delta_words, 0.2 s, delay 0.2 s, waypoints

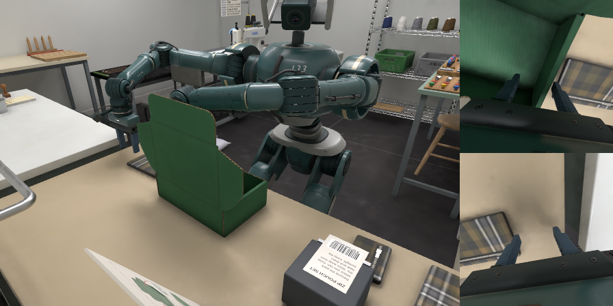R -360 466 940, 0 100 0, -80 0 59, 65. L -122 449 763, 0 100 0, -80 0 60, 65. Base. Camera 501, -1 47 88, 100 1 0

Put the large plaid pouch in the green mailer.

R right 2 down 20 tipaway 0 L left 2 down 34 away 2 tipleft 1 B499500500
